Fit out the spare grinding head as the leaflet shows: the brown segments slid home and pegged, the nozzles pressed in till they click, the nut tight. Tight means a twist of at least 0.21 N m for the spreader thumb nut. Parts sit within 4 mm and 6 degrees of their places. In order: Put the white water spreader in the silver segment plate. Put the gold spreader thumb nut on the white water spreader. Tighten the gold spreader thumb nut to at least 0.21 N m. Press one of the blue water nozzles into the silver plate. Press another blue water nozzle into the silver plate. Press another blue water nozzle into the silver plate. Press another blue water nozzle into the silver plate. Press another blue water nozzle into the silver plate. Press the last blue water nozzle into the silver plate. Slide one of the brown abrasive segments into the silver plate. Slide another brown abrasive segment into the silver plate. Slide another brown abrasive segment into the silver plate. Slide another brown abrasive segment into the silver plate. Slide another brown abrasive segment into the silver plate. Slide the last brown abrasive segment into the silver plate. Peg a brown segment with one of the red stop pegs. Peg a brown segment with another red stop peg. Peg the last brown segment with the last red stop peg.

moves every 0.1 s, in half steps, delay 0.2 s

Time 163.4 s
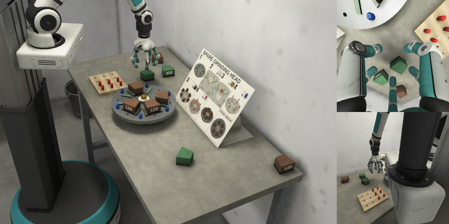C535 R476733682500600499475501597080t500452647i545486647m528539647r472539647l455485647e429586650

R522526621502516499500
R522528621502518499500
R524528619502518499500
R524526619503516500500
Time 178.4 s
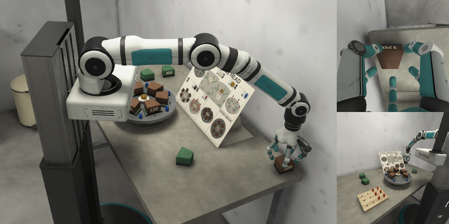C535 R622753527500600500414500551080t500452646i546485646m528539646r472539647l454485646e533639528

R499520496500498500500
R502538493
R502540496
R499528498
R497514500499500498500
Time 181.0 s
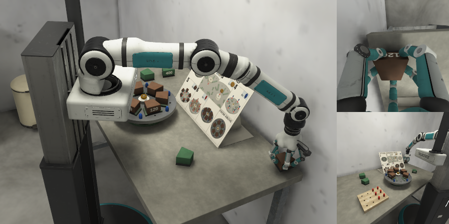C535 R623756526500600500413500550055t500463646i534487646m518525644r478532646l463488646e534644528

R499466498i486509494r509481492
R498480497
hold
hold
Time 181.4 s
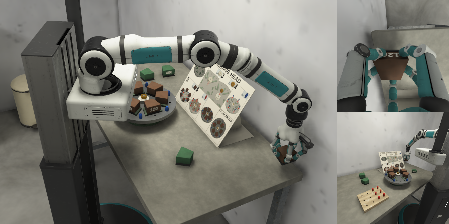C535 R623749526500600500413500550055t500463646i534488646m518525644r478531646l463488646e533637528

hold
B497499500
Ri487510494m492491496 B486495500
B472489500
B460484500
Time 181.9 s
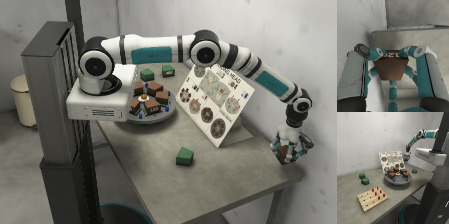C535 R623749526500600500413500550055t500463646i534488645m518525644r478531646l463488646e532636527

B451481500
B447479500
B448479500
B454482501
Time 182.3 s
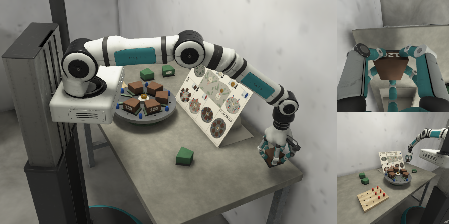C535 R606748520500600500413500550055t500463646i534489645m517526645r477532646l463488646e516635522

B464486501
B477491500
Rr509480491
hold
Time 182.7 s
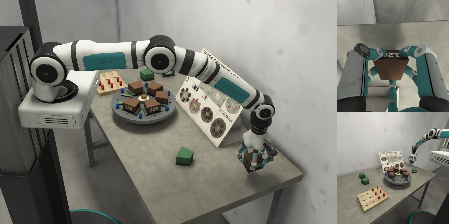C535 R586748514500600500413500550055t500463646i534489645m517526645r477532646l463488646e496637515

hold
hold
hold
hold
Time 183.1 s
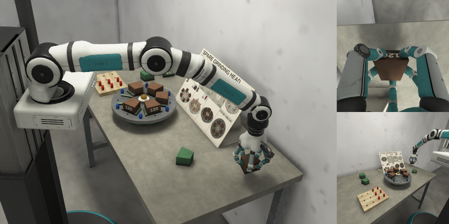C535 R584749513500600500413500550055t500463646i534489645m517526645r477531646l463488646e494637515

Rm493491496l518507494
hold
hold
hold
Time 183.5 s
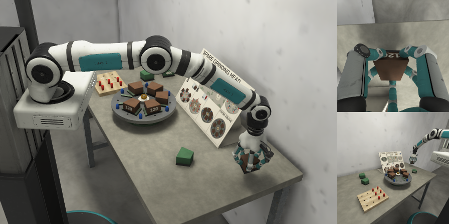C535 R584748513500600500413500550055t500463646i534489645m517526645r477531646l463488646e494636515

R480484513500508500500
R460472527500516500500
R437466546500526500500
R415470560500534500500i488509495m494491496r511480492l519507493
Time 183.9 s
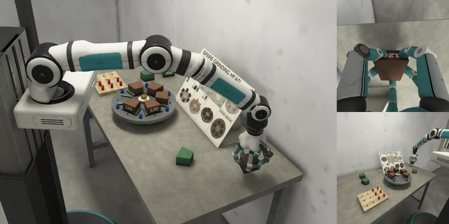C535 R582748514500600500415500552055t500463646i534489645m517526645r476532646l463488646e494634515

R402472572500540500500
R395474577500544500500
R394474578501544502500
R394474578501544502500
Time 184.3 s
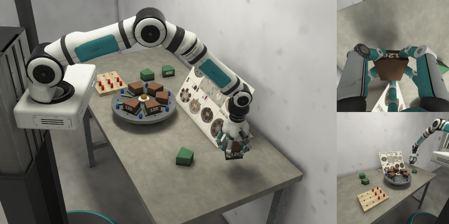C535 R566742527500600499430501571055t500464646i534489645m517526645r476532646l463488646e487613522

R394476578501544502500
R394476578501544502500
R395476580501546502500
R395476580500546500500t499511496i489509495m495490496r511479491l519508492
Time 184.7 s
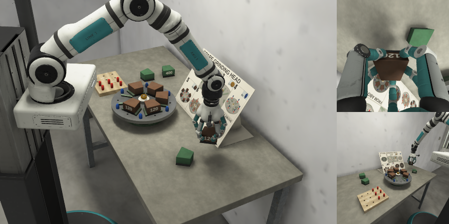C535 R540737547500600499461501592055t500464646i534489645m517526645r476532647l463488646e475594533

R394476578500544500500
R394474578501544502500
R394474578503546500500
R395476580501546502500
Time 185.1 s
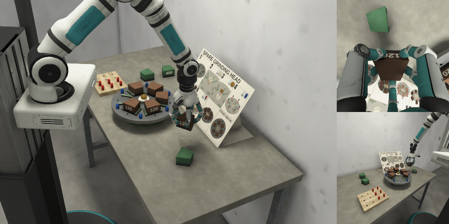C535 R518732564501600499493501600055t500464646i534489645m517526645r477532646l463489646e462584542

R395476580501544502500
R393476581501544502500
R392476580501544502500
R394476578501546502500
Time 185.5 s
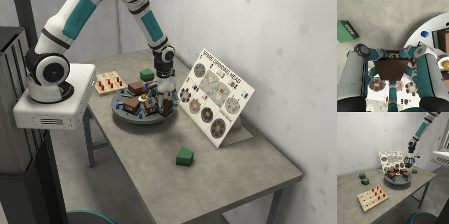C535 R498728580501600499523501597055t500464646i534489645m517526645r477532646l463489646e452579548

R395476580503546500500
R395476580503544500500
R395482583501544502500
R395492580501544502500
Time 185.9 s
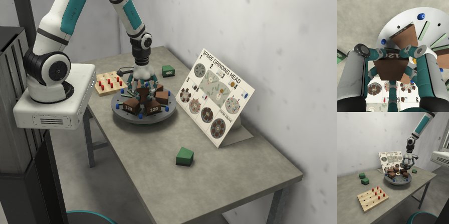C535 R475724597501600499554500584055t500464646i534489645m517526645r477532646l463489646e439575555

R408516571501540502500t499511496i490508496m495491496r512479490l520508492
R426540557501532502500
R451558538501522502500
R475562521501512502500
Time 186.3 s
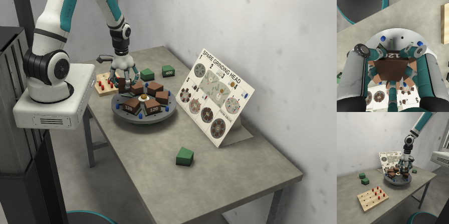C535 R453723614501600499578500563055t500464646i534489645m517526645r477532646l463489646e428576563

R492552506
R498536501
R500518500
R499504498
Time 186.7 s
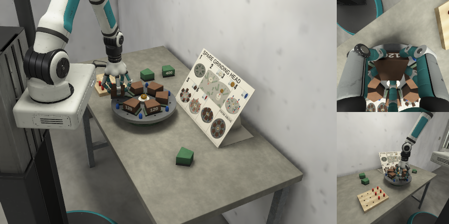C535 R446737620500600499584500554055t500464646i535489646m518526645r477532646l463489646e429585575

hold
hold
R500506500
R502516499t499510496i490510495m494491496r510479490
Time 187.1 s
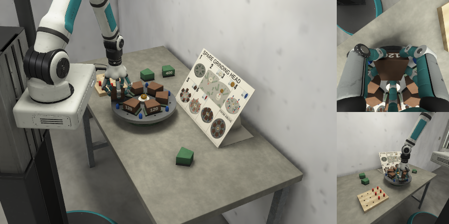C535 R446739620500600499584500554055t500464646i535489646m518526645r477532646l463489646e429586575

R503516498
R505512496
R512504496
R520498497
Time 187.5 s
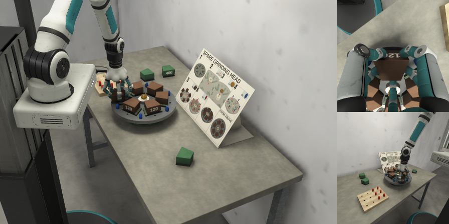C535 R447742620500600499584500554055t500464645i535489646m518526645r477532646l463489646e430588577

R528496497
R528498497
R525498497
R521496495
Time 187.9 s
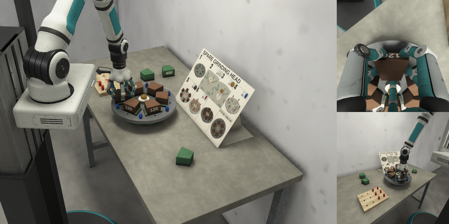C535 R451743620500600500584500554055t500464645i535489646m518526645r477532646l463489646e432589577

R515496494
R510496493t499510496m492492496
Rt499510496m492492496r510477490
hold
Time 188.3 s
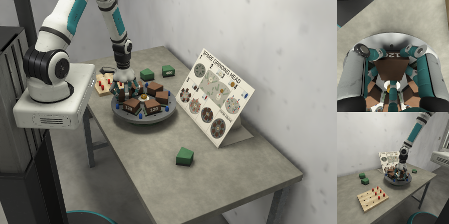C535 R455743620500600500584500554056t500463645i536489646m519526645r478532646l464489646e435590577

R505496494500500500500
Rt499511496r509478491
hold
R505498494t499508497i491506497m494494497r508484494l514505495
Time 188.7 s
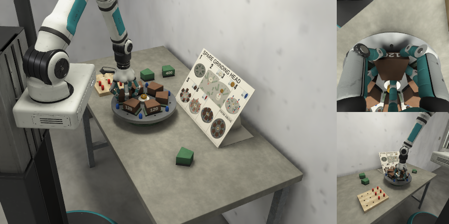C535 R455743620500600500585500553055t500463646i536489646m519526645r478531646l464489646e435590576

R502498496t500503499i497503499m498498499r502494498l505502498
R500498497t500499500i501500500m500501500r500501500l499500500
R499498498m500501500
Rt500499500m500501500r499500500
R499498498i501500500m500501500r499500500l499500500
R499494498t500497500i503500500m501502500r498502500l497499500
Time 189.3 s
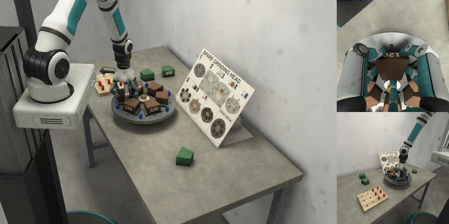C535 R455743620500600500585500553059t500461646i537487646m520527645r478533646l462488646e435590577

R499482498t500494500i506499500m505507500r496504500l494498500
R499468498t500493500m506509501r496504500
R498450497t500496500r497502500
R498438497t500499501l499499501
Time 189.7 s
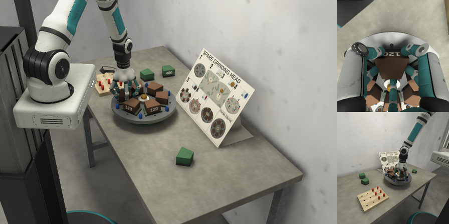C535 R455741620500600500584500554065t500458646i540487646m522529645r476535646l460488646e434589576

R499442498
R500456500
R499476498
Ri500500501
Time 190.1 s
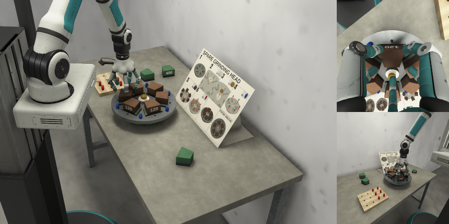C535 R455730620500600500584500554075t500454647i543486646m526536646r473537646l456486647e431582569

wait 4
R500498497
hold
hold
hold
Rt500498500i504498501m502502501r499502501l496499501
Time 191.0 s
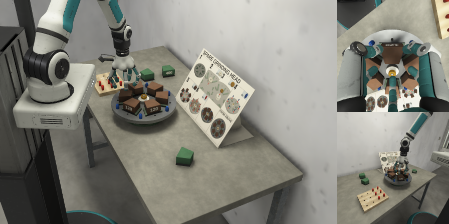C535 R455727620500600500584500554075t500454647i543486647m526537646r473537646l457486647e430580568

Rt500487503i516495502m508511503r492511503l484495502
Rt500471503i540487500m517523503r485521503l460487500
Rt500465501i553483490m520527501r478531500l446482490
Rt500471497i546485485m519526497r483523498l453485485
Rt500484497i528491486r488517497l472491486
Rt500490497i514495491l487496491
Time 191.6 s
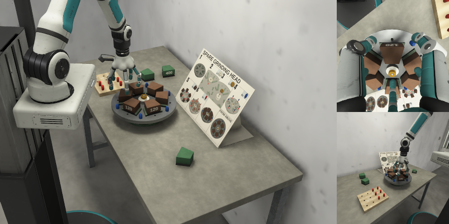C535 R455727620500600500584500554125t500428650i578475648m541556650r459556650l421475649e430580568

Ri509497493r497504499l490497491
Ri508497494
R497498500t500508500m498498500r501498500
R494496505499498498500t500512500m496495500r503495500l497499498
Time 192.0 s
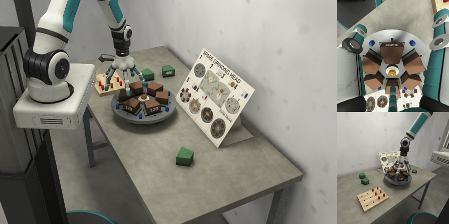C535 R455727620500600500584500554158t500409646i608465633m553572647r447573647l391465632e430580568

R488494514499494498500t500513500m495493500r505493500
R481498521498492497500t500510500m494492500r506492500
R477504529498490497500t500507500m494492500r506492500
R473508535496488495500t500505500m494491500r506492500
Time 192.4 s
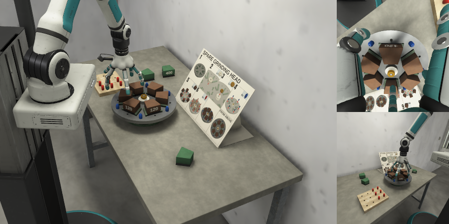C535 R454727622500600499583500555149t500420647i612463629m549567647r450568647l386463628e430580568

R469512538496486495500t500504500m493491500r506492500
R463516545496484495500t500504500m493491500r506492500
R463518547494482495500t500506500m493491500r506492500
R461518549494484495500t500507500m494491500r506492500
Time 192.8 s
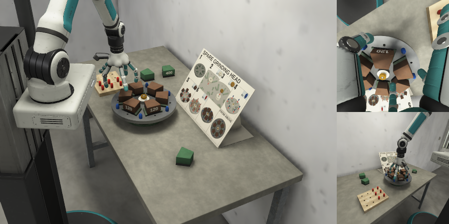C535 R448729629504600497578499562127t500428647i613463629m541557647r458558647l387463629e426584574

R461520549495484494500t500508500m493491500r506491500
R461520549496482495500t500508500m493490500r506491500
R461520549495482496500t500508500m493490500r507491500
R462520550494484495500t500507500m493490500r507491500
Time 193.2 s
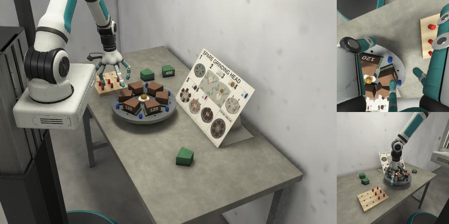C535 R439734642510599492568499573102t500437647i613463629m532545647r466547647l387463629e419593584

R462520550494484495500t500508500m493490500r507491500
R463520547493484498500t500509500m493490500r507490500
R463522547493484498500t500510500m493490500r507490500
R463524547494482495500t500511500m493491500r507490500
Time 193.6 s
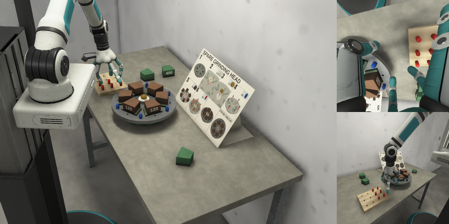C535 R432738651514598489560501580080t500446647i613463629m525535647r472538647l387463629e415600590

R464524546494484495500t500511500m493490500r507490500
R468524544493486498500t500511500m493490500r507490500
R470524540494486499500t500511500m496495499r507490499
R473524535496488498500t500511500m496495499r504494499
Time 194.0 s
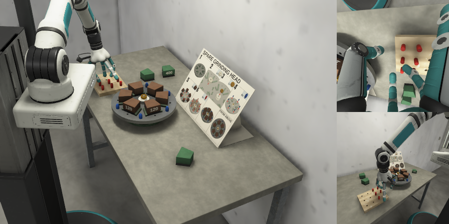C535 R424743662518597485549504587053t500459647i613463629m517524647r481527647l387463629e410612597

R475524531496488498500t500511500r504495499
R479526525496490498500t500511500
R484526519497494500500t500503499i499500501m498497499r503496499l501500501
R491526512499496498500t500500499i501500500m501500500r501500500l501500500
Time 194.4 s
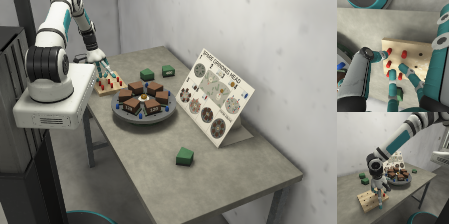C535 R418749671521596482540508591030t500474647i613463629m512517646r487517647l387463629e405627602

R496526505t500502500m501500500r500500501
R498524501t500506499i499501501m498498499r501498499l501500501
R502520499t500511496i496501503m495494496r504494496l501500501
R502516496t500500501i501500499m500501500r499500500l497499497
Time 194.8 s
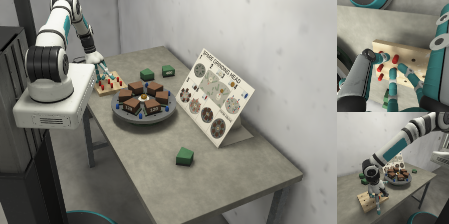C535 R416755674523595481538509592026t500477646i613463629m512516646r489516646l389464631e404633603

R500510497t500498501i504499496r498502501l497499497
Rt500496502i505498495
Rr499502501l497499497
Ri504499496
